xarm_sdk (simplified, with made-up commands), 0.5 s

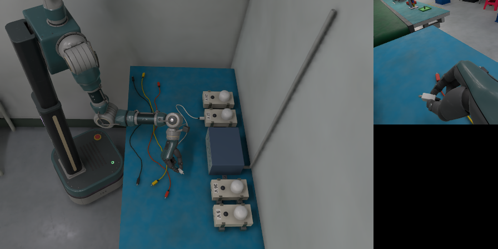R 269 -598 834, 15 -68 -72, -98 -20 -2, 0, tips 15 36 124, 16 57 125, 6 44 65, -10 41 57, -22 41 52. Base. Camera -192 -1138 2224, 37 43 -82, 83 -55 9
arm.set_servo_cartesian([268.8, -598.0, 834.2, -178.5, -44.0, -79.7])
arm.set_gripper_position(0)
arm.move_thumb(15.1, 35.7, 124.2)
arm.move_index(15.9, 57.3, 125.2)
arm.move_middle(6.0, 44.1, 64.7)
arm.move_ring(-9.7, 40.6, 57.2)
arm.move_little(-21.6, 41.0, 52.0)
base.move(0.0, 0.0, 0.0)

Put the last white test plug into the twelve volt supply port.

arm.set_servo_cartesian([343.9, -537.3, 835.0, -178.3, -44.9, -57.3])
arm.move_thumb(17.6, 56.9, 116.1)
arm.move_index(19.9, 36.0, 115.8)
arm.move_middle(6.0, 45.1, 63.2)
arm.move_ring(-10.2, 42.2, 56.1)
arm.move_little(-21.4, 41.3, 51.4)
